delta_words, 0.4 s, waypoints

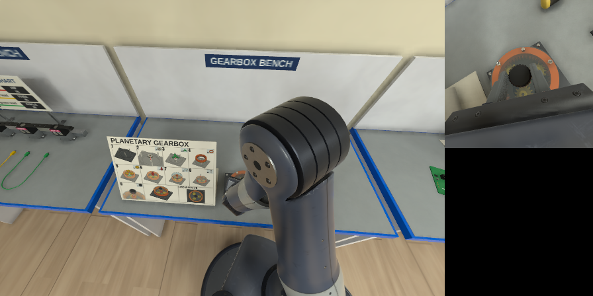R 94 654 324, 23 73 64, 94 0 -34, 40. Base. Camera 752, 0 80 61, 100 0 0

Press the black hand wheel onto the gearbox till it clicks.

R left 2 down 2 away 4 tipaway 0 close 10 B500500500
